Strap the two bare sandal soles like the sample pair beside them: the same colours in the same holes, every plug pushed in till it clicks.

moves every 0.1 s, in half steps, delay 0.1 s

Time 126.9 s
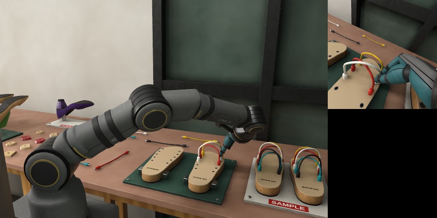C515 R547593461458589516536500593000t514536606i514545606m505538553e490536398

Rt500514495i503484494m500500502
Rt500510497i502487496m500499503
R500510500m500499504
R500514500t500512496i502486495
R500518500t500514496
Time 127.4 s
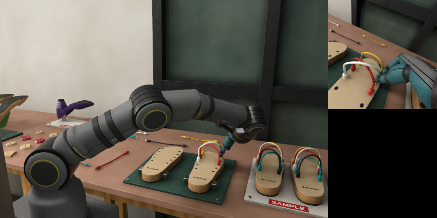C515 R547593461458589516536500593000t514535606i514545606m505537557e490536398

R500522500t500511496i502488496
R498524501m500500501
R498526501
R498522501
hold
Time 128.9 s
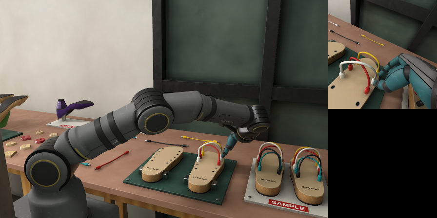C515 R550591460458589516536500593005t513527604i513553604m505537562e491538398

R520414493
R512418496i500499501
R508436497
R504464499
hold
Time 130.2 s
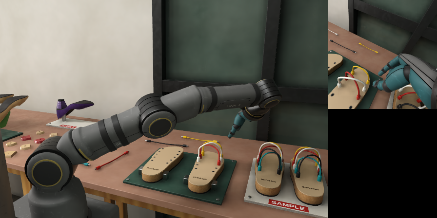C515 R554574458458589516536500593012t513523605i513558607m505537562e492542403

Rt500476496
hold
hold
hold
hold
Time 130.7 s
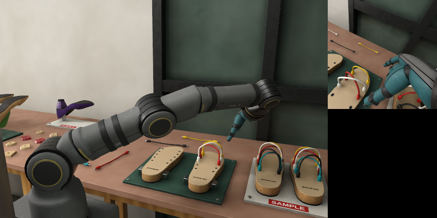C515 R554574458458589516536500593060t512490603i513588604m505537562e492542403

B500507500
B500521500
B499534500
B499538500
B500530500
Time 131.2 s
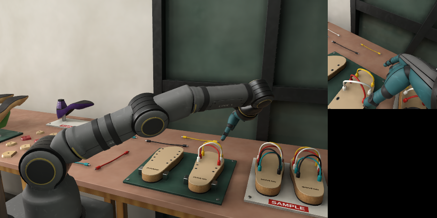C515 R545574462458589516536500593060t512490603i513589604m505537562e481542407

B500515500
hold
hold
hold
hold
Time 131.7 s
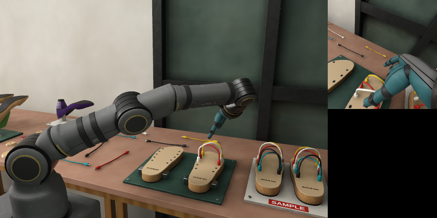C515 R539574464458589516536500593060t512490603i513589604m505537562e478542409

hold
hold
R492500509t500506501i500493501
R483502517501500502500t500511498i500486494
R464504532502500503500t500515492i500484489
R449508545502500506500t500514487i500488487
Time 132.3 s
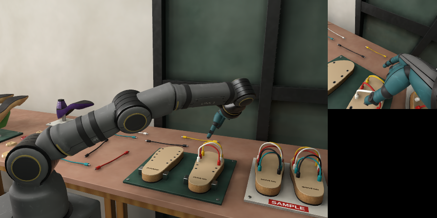C515 R538574466457589516536500593046t513498603i513577602m505537562e476538408

R431510561503502508500t500511489i500491492
R419512572504502509500t501511494i501490497
R411514581504502509500t501511497i501490499
R406516584506500511500t502512499i501495500
R404520586504500512500t501508500i501495500
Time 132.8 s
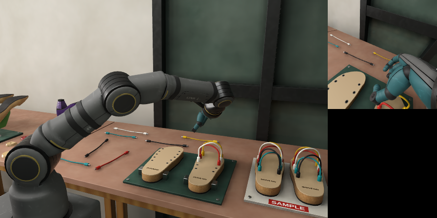C515 R523577478452586519537500593022t513515591i514562592m505537562e470528407

R402520587506502511500t499499500i500499499
R404522586504502509500t499498499i501494498m500500498
R402522587504502509500t500497500i500498500m500500501
R404524586506500511500t501502500m500500501
R404524586506500511500t501504500m500500501
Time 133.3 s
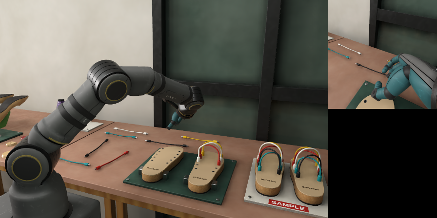C515 R502581497446581522538500593014t514519590i515556590m505537561e464522411

R406526584506502511500t500503499i500497499
R404526586504502512500t500508498i501491497m500500497
R404528586504502512500t500501500i500499500m500500499
R404528586506500511500i499503501m500500501
R404530586506502511500i499505502
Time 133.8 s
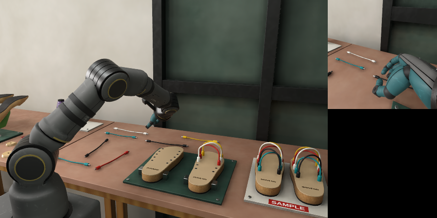C515 R480587516439575525538500592006t514525589i515551590m505536561e462523418

R404532586504502509500m500500501
R404534586504502509500
R405534587506502511500
R407534586506502511500
R404534586506502511500
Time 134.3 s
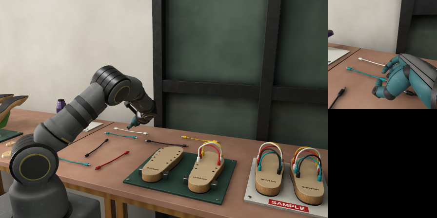C515 R456595536433569528539500592010t514523590i514556592m505536562e462531431

R404536586506502511500
R406538582506502511500
R424532569
R442524550504502505500
R469512528
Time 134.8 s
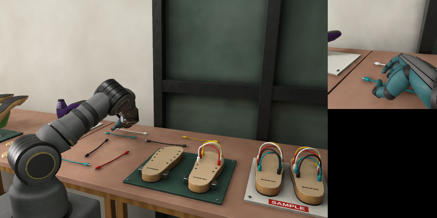C515 R437602552429563531540501592010t514523590i514556592m505536562e459540443

hold
R498500504501500502500
hold
hold
R488512504500498500500
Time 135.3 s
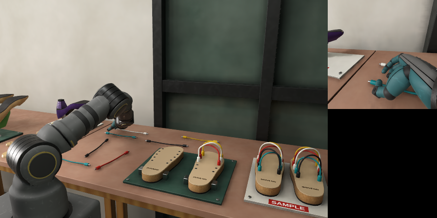C515 R433603556428562532540500591010t514523590i514556592m505536562e458543446

R476524511
R469534513
R474534512500498500500t500502500i500497500
R483530507t500505500i500495500
R491524504
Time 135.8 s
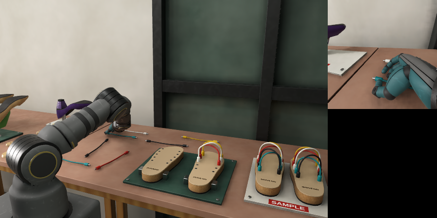C515 R429608558428562531539500592010t514523590i514555592m505536562e457547448

R497514502i501495500
Ri501495500
Rt500501500i500495500
Rt500502500i500500499
R499506498t501506497i501492495m500501500
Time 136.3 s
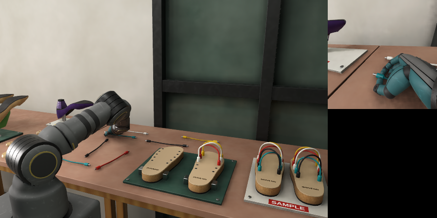C515 R428611559428562531539500592002t514528590i515549592m505536561e457549449

Rt502514492i503485490m500500498
Rt503519488i505480486m500500497
R499502498
R499488498i504481487m500500497
R499470498t503519488
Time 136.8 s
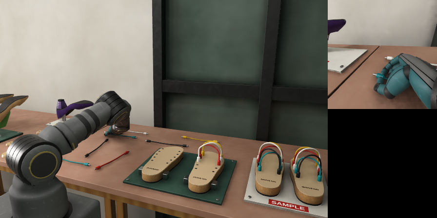C515 R428611559428562531539500592000t515529590i516547591m505537559e457549449

R500452500t502518489i504482488m500500497
R500448500t502514492i503485491
R500462500t501510495i502489494m500500498
Rt501509495m500500498
Rm500500498
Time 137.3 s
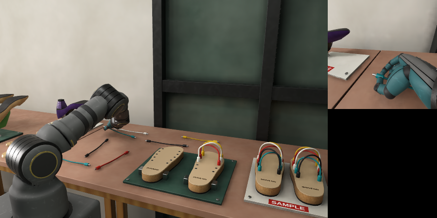C515 R427603559427562531539500592000t515529591i516547592m505537555e454543448

Rm500500498
hold
hold
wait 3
R503478498501500494500t502512494i502488493m500501499
R508454497502500486500t502513493i502487492
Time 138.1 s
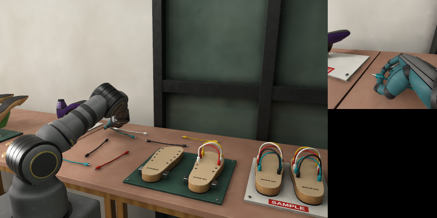C515 R428602559427562531539500592000t514529591i516546592m505537553e454542448

R512418493504500475500
R521396487504502465500
R536398468505502459500
R552416446505502459500
R569444425505502459500
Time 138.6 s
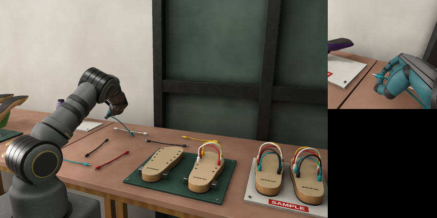C515 R431587557441573533539490592001t515529590i516546592m505538552e447529443

R579464412504500458500t502516491i503485490
R583478404504500458500t503519488i504483487
R586484402504500458500t504521486i505481484
R586488402506502458500t504523484i505479482
R586488402506502458500t504525482i506477480
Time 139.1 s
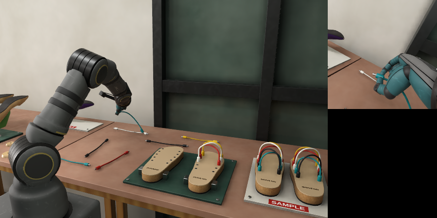C515 R451578536470588537533473590000t515529590i516546592m505538552e449514421

R586488402504502458500t504526481i506476479
R586486402504500458500
R586486402504500458500i506476478
R588486400505502459500
R588484400505502459500
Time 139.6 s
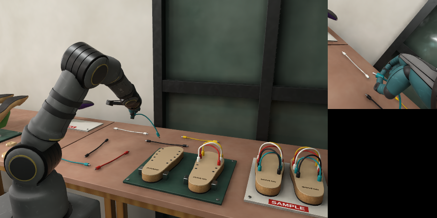C515 R471576515499591542523460589000t515529591i516546592m505538552e454513399

R586484402505502459500
R586484402505502459500
R588486403505502459500
R588486403505502459500t504524481i506477479
R588486403505502459500t503521485i505480483
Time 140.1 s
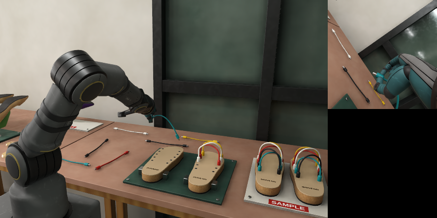C515 R491572494528585545510450586000t515529591i516546592m505538552e456519377

R588488403504502462500t502517489i504483487m500501498
R588492403503502468500t501513493i503487491m500501499
R587508406502502476500
R584526411501500484500m500500501
R575544420496500488500
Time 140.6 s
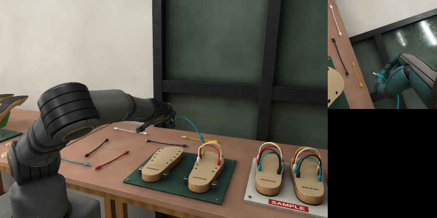C515 R509570475547574548499447584001t515529591i516546592m505539551e456530362

R566550431491500484500
R549552449481502474500
R534550465470500463500
R523546478463500453500
R518546484459500448500t502515492i503486491m500499501
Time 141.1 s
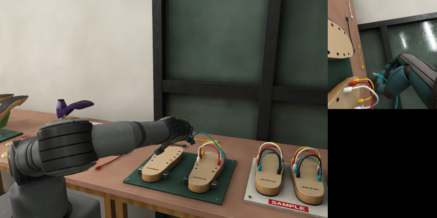C515 R523580460559569541490455589001t515528591i516546592m505539552e457541354

R515546487462500451500t502514493i503488492
R513548488468502459500e506472525
R508542494478500474500e510490517
R505534496
R502520499496500495500
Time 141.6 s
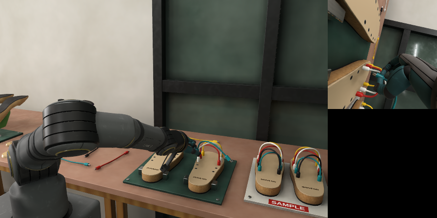C515 R527591457581553525480485597000t515529591i516546592m505538553e458535359

R500510500
hold
hold
hold
hold
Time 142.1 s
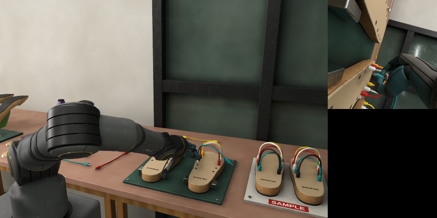C515 R527592456581553525480486597000t515529591i516546592m505538553e459536359

hold
hold
hold
hold
hold
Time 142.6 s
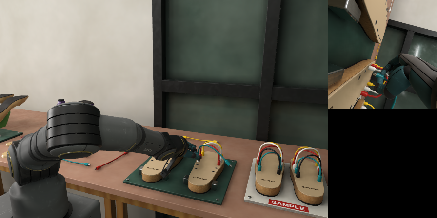C515 R527592456581553525480486597000t515529591i516546592m505537553e459536359

hold
hold
R500504503500500493500
R500508503501500487500
R500514503502500479500
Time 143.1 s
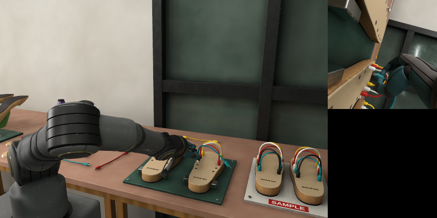C515 R527593456582551525479487597000t515529591i516546592m505537553e459537359

R500516503502500476500
R500516503502500476500
R500516503501500482500
R500514503
R500514503
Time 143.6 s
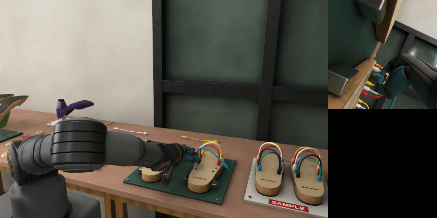C515 R528595457589538525477488597000t515529591i516546592m505538553e461543357

R500512500
R500512500
Rt502516490i503485489
Rt503518489i504482487
Rt504521487i505480485
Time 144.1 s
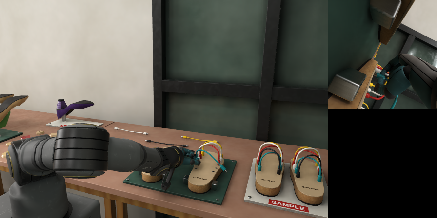C515 R527597457590536525477488597000t514529590i515546592m505538553e462545357

Rt504523485i505478482
Rt505525482i506477479
Rt506526481i507476478
hold
R503506500t506525481
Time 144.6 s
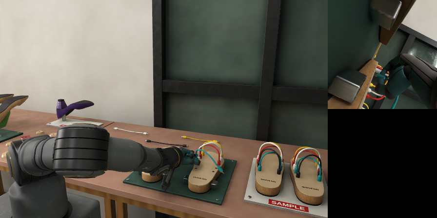C515 R527597457590536525477488597000t513529590i515546592m505538553e462545357

R503498500
R501488502
R501478502
R500474503t505524482i506477480
R498480501t504521486i505480484m500501499
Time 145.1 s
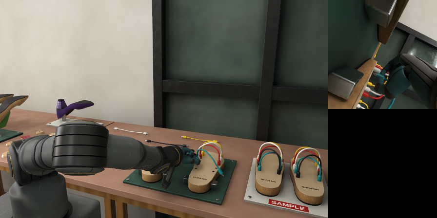C515 R527595457590536525477489597000t514529591i516546592m505538553e461542357

Rt503517489i504483487m500501498
Rt503513492i503487491
R500500503
Rt502513493m500500501
hold
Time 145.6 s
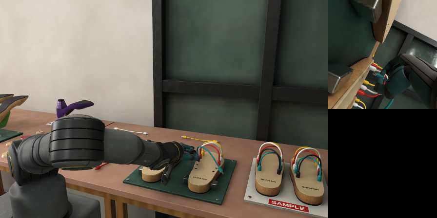C515 R527593457590536525477489597001t515529590i516546592m505539551e461541357

hold
R503504500492500503500
R503508500486500508500
R503512500481500511500
R503514500481500511500
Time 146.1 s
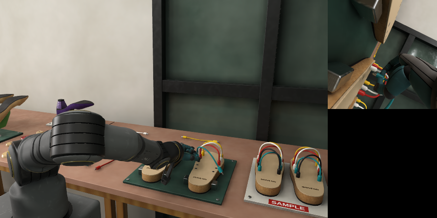C515 R527594457589540524477493597001t515528590i516546592m505538552e460536361

R503514500
R501514502494500505500
R500514500
R500514500
hold
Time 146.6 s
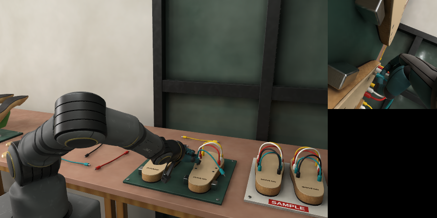C515 R527597457587545520478499597001t515528590i516546592m505538552e461533364

Rt502516491i503485490
Rt503519489i504483487m500499501
Rt504521487i505481485
Rt504523484i505479482
Rt505525482i506477480
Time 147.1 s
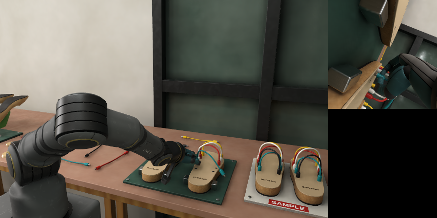C515 R527598457587545520478499597000t514529590i516546592m505538553e461533364

Rt505526481i506477478
hold
R502506499
R503508498
R503510498
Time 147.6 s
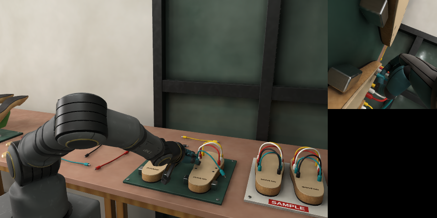C515 R527598457587545520478499597000t514529590i516546592m505537553e461533364

R503514498
R503516498
R503516498
R503512498
hold
